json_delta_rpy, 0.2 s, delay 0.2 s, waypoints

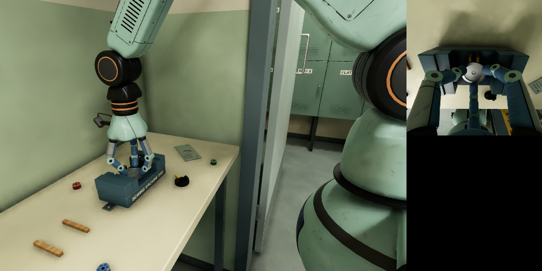R 457 147 55, 0 0 -100, -21 -98 0, 34, tips 0 -24 146, 22 12 146, -23 12 146. Base. Camera -12 432 356, 59 -72 -38, -78 -63 -1

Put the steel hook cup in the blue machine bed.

{"arm": {"position": {"x": 0.0, "y": 0.0, "z": -0.2}, "grip": 0.31, "thumb": {"thumb_x": 0.0, "thumb_y": -6.3, "thumb_z": 0.9}, "index": {"index_x": 4.1, "index_y": 3.0, "index_z": 1.0}, "middle": {"middle_x": -3.4, "middle_y": 3.1, "middle_z": 1.0}}, "base": {"forward": -0.2, "left": -0.3, "turn_left": 0.0}}
